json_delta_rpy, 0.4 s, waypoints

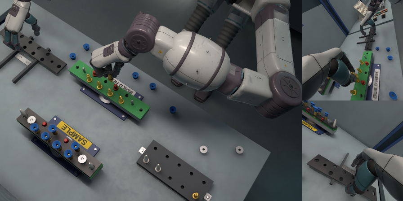R 790 -416 79, 0 0 -100, 100 5 0, 71, tips 22 12 154, 30 104 155, 6 104 155. L 739 -12 171, 1 2 -100, -69 72 1, 0, tips 21 -45 153, 25 -72 154, 8 -56 79. Base. Camera 1088 429 1058, -36 -27 -89, -63 78 2

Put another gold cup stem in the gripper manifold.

{"right": {"position": {"x": 0.3, "y": 0.2, "z": -0.3}, "thumb": {"thumb_x": 0.1, "thumb_y": -0.5, "thumb_z": 0.0}, "index": {"index_x": 0.0, "index_y": 0.3, "index_z": 0.0}, "middle": {"middle_x": 0.0, "middle_y": -0.2, "middle_z": 0.0}}, "left": {"position": {"x": -10.3, "y": -39.7, "z": -41.8}, "rotation": {"roll": -0.4, "pitch": -0.4, "yaw": 0.5}, "thumb": {"thumb_x": 2.1, "thumb_y": -14.0, "thumb_z": -4.6}, "index": {"index_x": 2.1, "index_y": 13.3, "index_z": -4.8}, "middle": {"middle_x": 0.0, "middle_y": 0.0, "middle_z": -0.1}}, "base": {"forward": 0.1, "left": 0.0, "turn_left": 0.0}}
